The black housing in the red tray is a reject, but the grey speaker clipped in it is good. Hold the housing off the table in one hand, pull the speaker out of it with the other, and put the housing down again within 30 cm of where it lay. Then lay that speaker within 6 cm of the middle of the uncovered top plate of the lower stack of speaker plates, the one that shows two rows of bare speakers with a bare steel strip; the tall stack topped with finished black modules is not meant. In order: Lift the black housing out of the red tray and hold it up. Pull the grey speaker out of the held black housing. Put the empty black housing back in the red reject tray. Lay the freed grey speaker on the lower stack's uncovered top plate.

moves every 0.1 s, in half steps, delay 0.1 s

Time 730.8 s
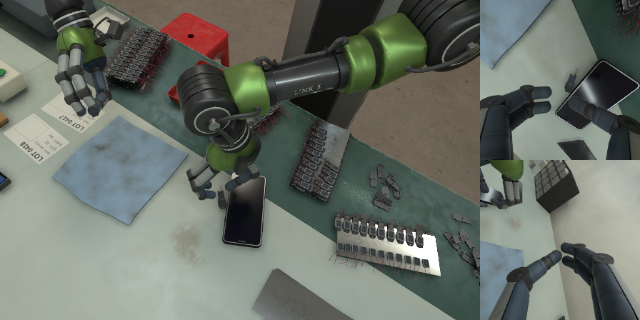C557 R448608342528521406463412470000t500494644i512510646m488510647e506566420 L502644325481597483592523531021t500519631i512481632m488481632e577565352

Lt500454503i500507520m500507520
Lt500453490i500508512m500508512
Li500508504m500508504
Lt500480488i500509500m500509500
Lt500490493i500509498m500509498
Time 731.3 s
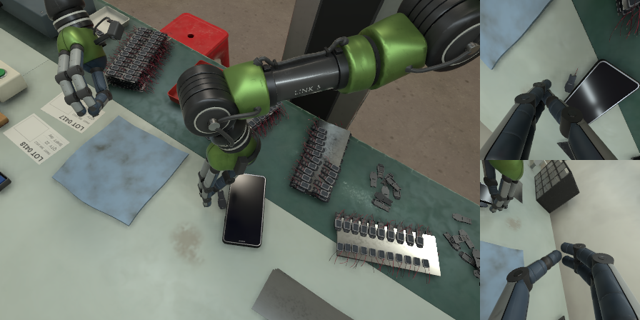C557 R448608342528521406463412470000t500494644i512510646m488510647e506566420 L502644325481597483592523531000t500478643i512476657m488476657e577565352

Lt500494494i500523489m500523489
Lt500507499i500517474m500517474
Lt500517501i500513459m500513459
Lt500520502i500504459m500504459
Li500499474m500499474
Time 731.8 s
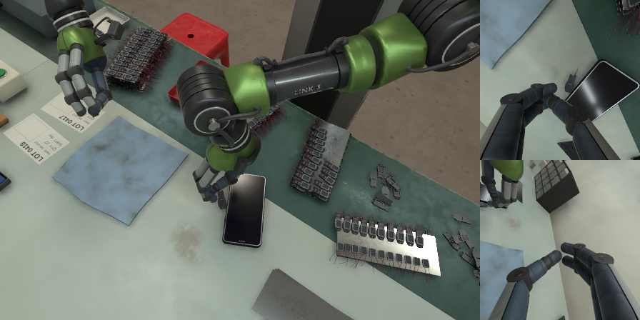C557 R448608342528521406463412470000t500494644i512510646m488510647e506566420 L502644325481597483592523531000t500480637i512491629m488491629e577565352

Lt500519509i500500487m500500487
Lt500523515i500499492m500499492
Lt500524516i500499493m500499493
Lt500526517i500497497m500497497
Lt500540522i500488513m500488513
Lt500575526i500464528m500464528
Lt500595519i500446527m500446527
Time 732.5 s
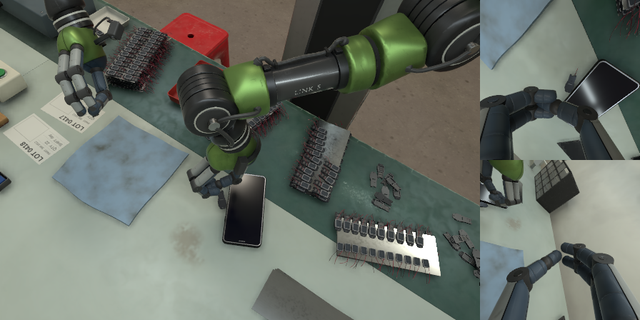C557 R448608342528521406463412470000t500494644i512510646m488510647e506566420 L502644325481597483592523531000t500483634i512488631m488488631e577565352

Li500439518m500439518
Lt500550492i500466501m500466501
Li500484497m500484497
Lt500507497i500494498m500494498
Lt500501499
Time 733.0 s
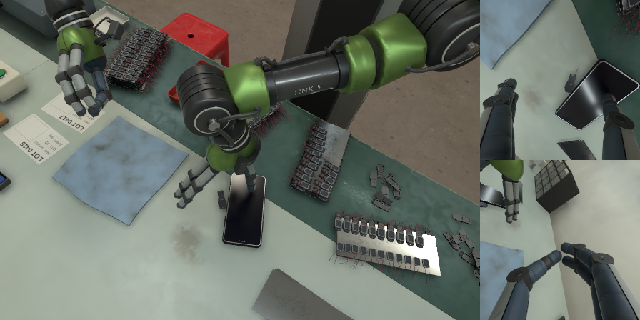C557 R448608342528521406463412470000t500494644i512510646m488510647e506566420 L502644325481597483592523531126t500577646i512423647m488423647e577565352

Lt500491500i500510500m500510500
Lt500487500i500511499m500511499
Li500509497m500509497
Lt500490499i500504497m500504497
Lt500490500i500507499m500507499
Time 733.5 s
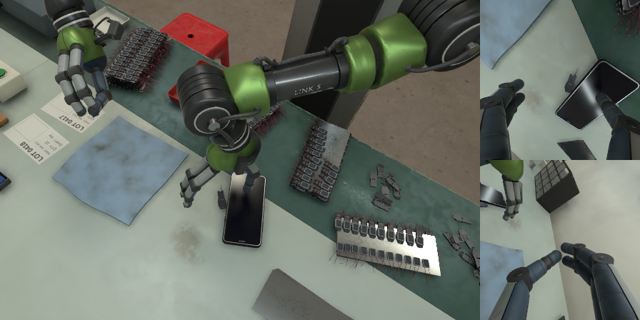C557 R448608342528521406463412470000t500494644i512510646m488510647e506566420 L502644325481597483592523531107t500563646i512438647m488438647e577565352

Lt500489500i500510500m500510500
Lt500488500i500511500m500511500
Lt500489499i500511500m500511500
Lt500488494i500511497m500511497
Lt500488488i500511492m500511492
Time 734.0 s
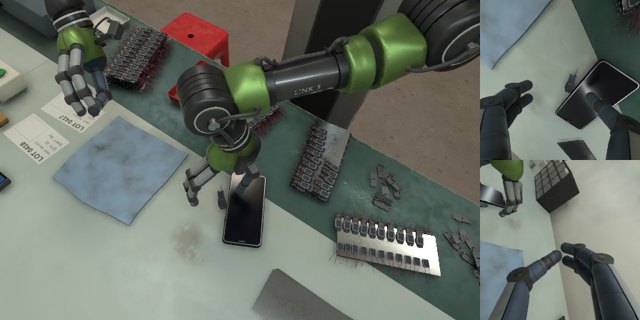C557 R448608342528521406463412470000t500494644i512510646m488510647e506566420 L502644325481597483592523531073t500544644i512454646m488454646e577565352

Lt500488486i500513486m500512486
Lt500489490i500512487m500512487
Lt500489495i500511492m500511492
Lt500490498i500510497m500510497
Lt500494499i500506499m500506499
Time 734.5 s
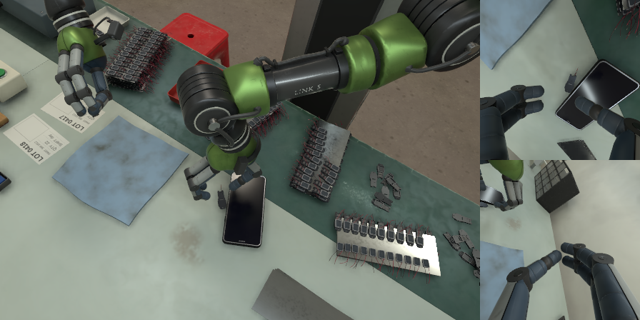C557 R448608342528521406463412470000t500494644i512510646m488510647e506566420 L502644325481597483592523531036t500526630i512473631m488473631e577565352

Lt500495499i500506499m500506499
Lt500499500i500501500m500501500
Lt500495497i500504498m500504498
Lt500498500i500503500m500503500
Lt500495498i500504499m500504499
Lt500501502i500501501m500501501
Lt500496499i500503499m500503499
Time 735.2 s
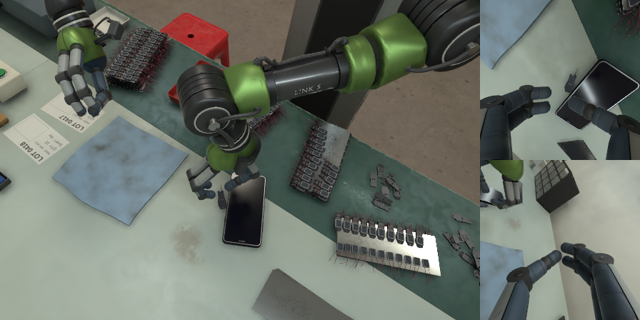C557 R448608342528521406463412470000t500494644i512510646m488510647e506566420 L502644325481597483592523531020t500518628i512482630m488481630e577565352

Lt500502502i500500501m500500501
Lt500502501
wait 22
L502502504499502498500
L500504504501504497500
L501506506500506496500
L501508506500506496500
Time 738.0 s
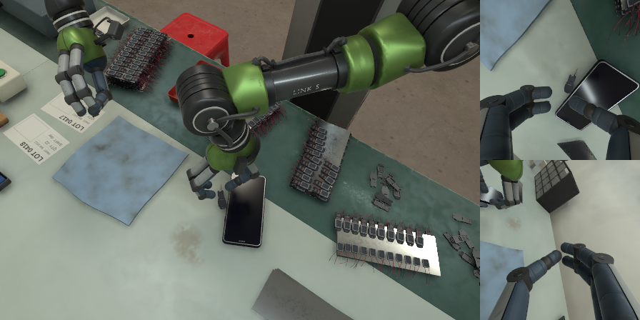C557 R448608342528521406463412470000t500494644i512510646m488510647e506566420 L502645325482597483593522530023t500521630i512481631m488481631e576564352

L501508506499506494500
L501508506499506494500
L501508506499506494500
L501508506500506496500
L501508506500506496500
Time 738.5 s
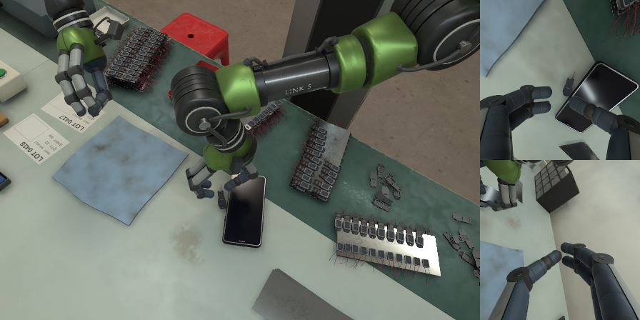C557 R448608342528521406463412470000t500494644i512510646m488510647e506566420 L502647327486598484595518526023t500521630i512481631m488481631e573564351

L499508507500506496500
L500508509499506494500
L502508508499506494500
L501508506499506494500
L501508506500506496500
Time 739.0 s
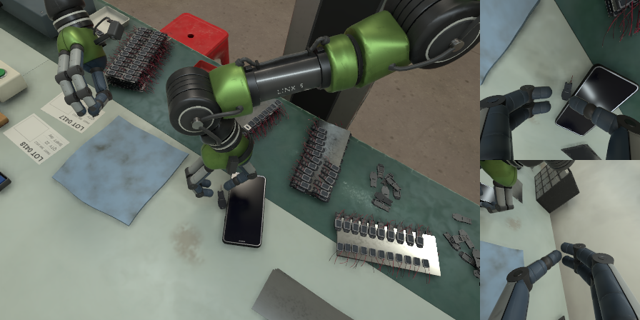C557 R448608342528521406463412470000t500494644i512510646m488510647e506566420 L501649328489598484596514522023t500521630i512481631m488481631e570563351

L499508507500508496500
L501508506500508496500
L501508506499506494500
L501508506499506494500
L501508506500506496500
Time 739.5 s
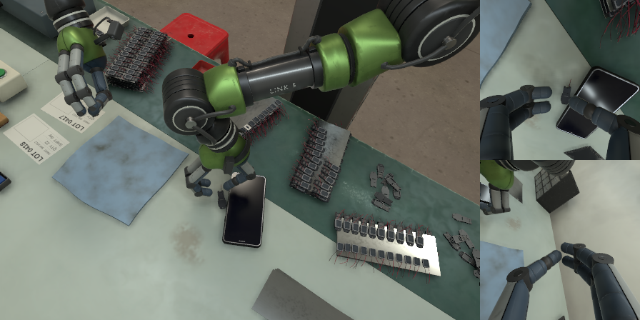C557 R448608342528521406463412470000t500494644i512510646m488510647e506566420 L501651329492598484598511518023t500521630i512481631m488481631e567562351

L501506506500506496500
hold
L502502504
hold
hold
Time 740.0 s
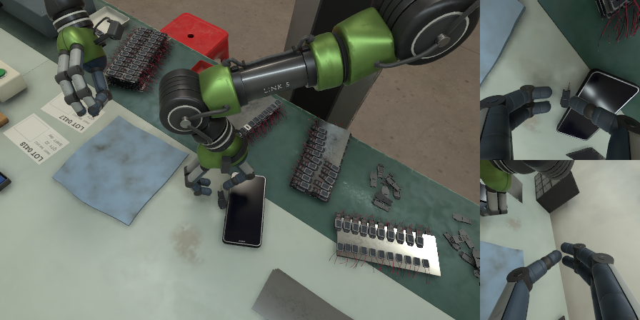C557 R448608342528521406463412470000t500494644i512510646m488510647e506566420 L501652330494599485598509515023t500521630i512481631m488481631e566562351

hold
L500502500
L500506500
L500510500
L500512500
L502512499
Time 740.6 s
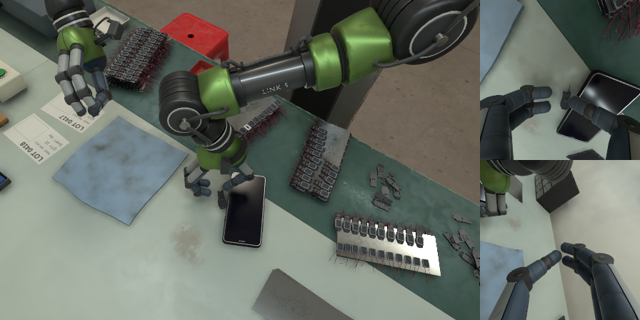C557 R448608342528521406463412470000t500494644i512510646m488510647e506566420 L501653330494599485598509515023t500521630i512481631m488481631e565562351

L502512499
L502512499
L501510502
L503508501
L503504501
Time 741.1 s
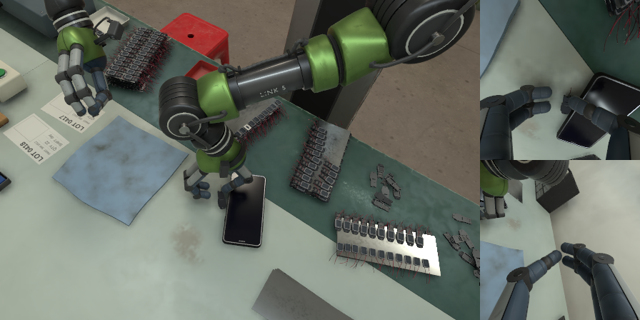C557 R448608342528521406463412470000t500494644i512510646m488510647e506566420 L500655330494599485598509515022t500520629i512481631m488481631e563561351

hold
hold
hold
L500502500
L497502499
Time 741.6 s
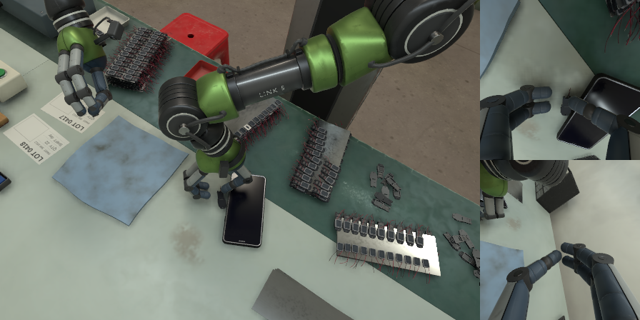C557 R448608342528521406463412470000t500494644i512510646m488510647e506566420 L500655330494599485598509515022t500520629i512481631m488481631e563561350

L496500497t500502501
L495500494
L494500492
L495500489
L497498488
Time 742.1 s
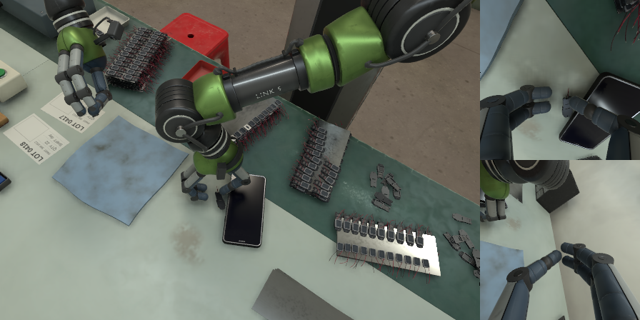C557 R448608342528521406463412470000t500494644i512510646m488510647e506566420 L499656329494599485598509515024t500521630i512481631m488481631e561560350

L498498490t500499500
L496498491
L493498494
L494498496
hold
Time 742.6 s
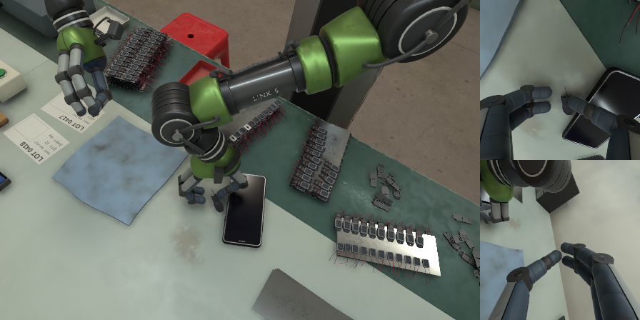C557 R448608342528521406463412470000t500494644i512510646m488510647e506566420 L498656327494599485598509515023t500521630i512481631m488481631e559560349

hold
hold
hold
L503500496
L504500494
L502500490
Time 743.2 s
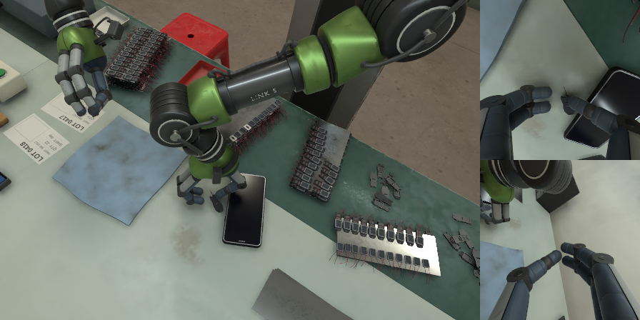C557 R448608342528521406463412470000t500494644i512510646m488510647e506566420 L498656326494599485598509515023t500520630i512481631m488481631e559559349

L498498492
L494498492
L489498496
L484498499
L481498502
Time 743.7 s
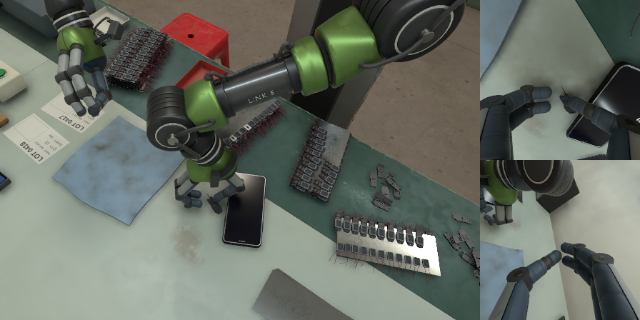C557 R448608342528521406463412470000t500494644i512510646m488510647e506566420 L496656325494599485598509515023t500520630i512481631m488481631e557558348

L478498504
L480500505
L482498504
L486498504
L495498503
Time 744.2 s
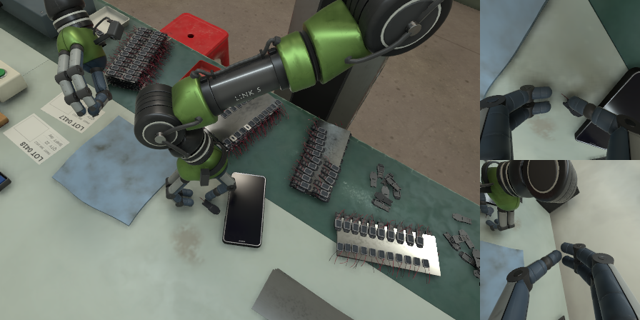C557 R448608342528521406463412470000t500494644i512510646m488510647e506566420 L492656326494599485599509515023t500520630i512481631m488481631e551556347

L501498502
L507492501
L509484500
L506476499
L504476500
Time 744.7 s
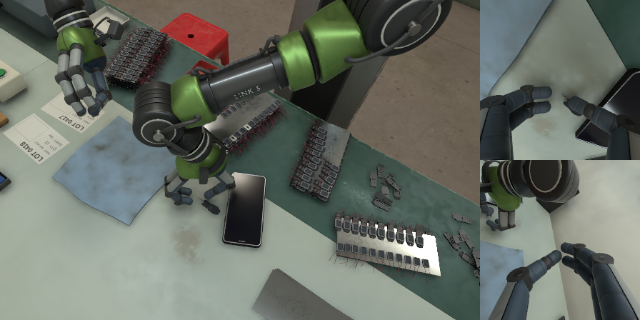C557 R448608342528521406463412470000t500494644i512510646m488510647e506566420 L492654326493599485598509515023t500520630i512481631m488481631e553557348

L503482501
hold
hold
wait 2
L504498500500496500500
L505500497500490500500
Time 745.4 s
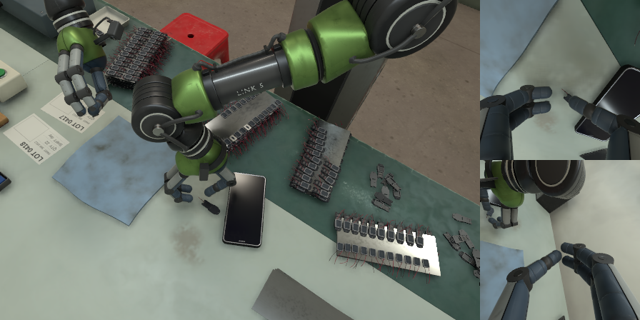C557 R448608342528521406463412470000t500494644i512510646m488510647e506566420 L492652326494599485598509515023t500520630i512481631m488481631e554558348

L507500497502484499500
L507500497502482499500
L507498497502480499500
L507498497500480500500
L509500496500478500500
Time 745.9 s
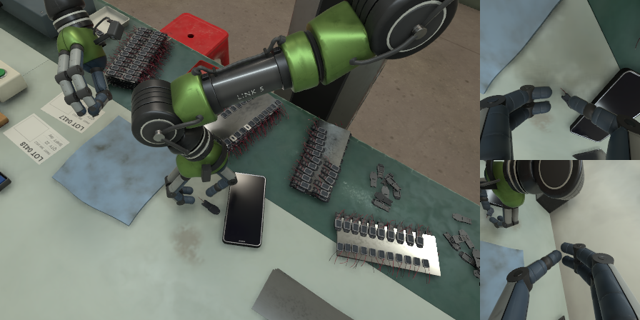C557 R448608342528521406463412470000t500494644i512510646m488510647e506566420 L493652325496599485596508525023t500520630i512481631m488481631e554557347

L509500496500478500500
L509500496502478499500
L508500494502480499500
L508500494502480499500
L509500496502478499500
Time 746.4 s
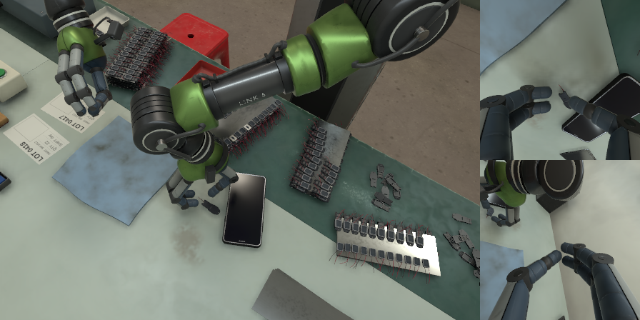C557 R448608342528521406463412470000t500494644i512510646m488510647e506566420 L494652324499599485592507539023t500520630i512481631m488481631e554557346

L509500496500478500500
L509500496500478500500
L509500496500480500500
L509500496502480499500
L509500496502480499500
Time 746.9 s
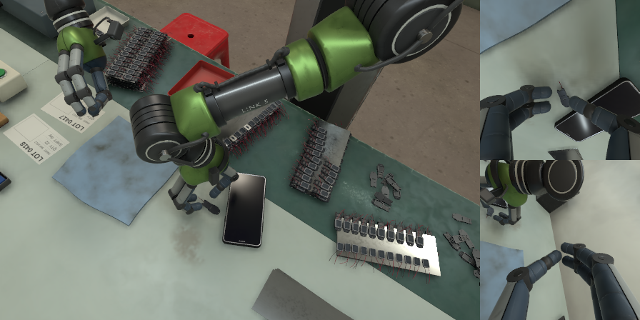C557 R448608342528521406463412470000t500494644i512510646m488510647e506566420 L496652323501599485585507552023t500520630i512481631m488481631e554557344

L509500496502478499500
L509498496500478500500
L509498496500478500500
L509500496500478500500
L509500496501478497500
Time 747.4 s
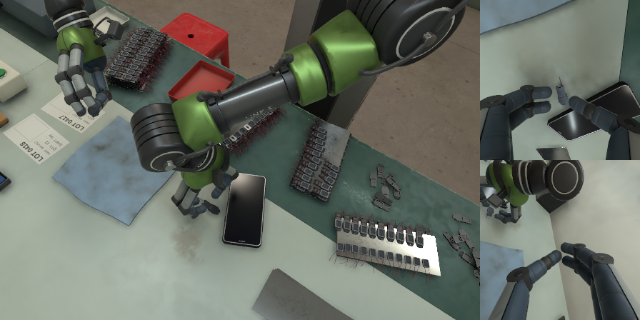C557 R448608342528521406463412470000t500494644i512510646m488510647e506566420 L497652322504599486577506564023t500520630i512481631m488481631e555557343

L509500496502480499500
L508500494502480499500
L509500496502480499500
L509500496500478500500
L507498497500478500500
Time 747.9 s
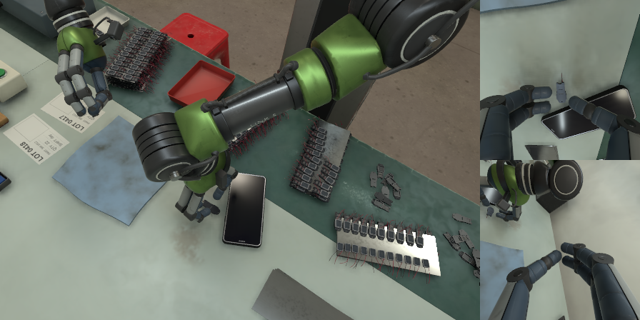C557 R448608342528521406463412470000t500494644i512510646m488510647e506566420 L498653321507599488567505574023t500520630i512481631m488481631e555557342

L509500496500478500500
L508500494502478499500
L508500494502478499500
L509500496502480499500
L507498497500480500500
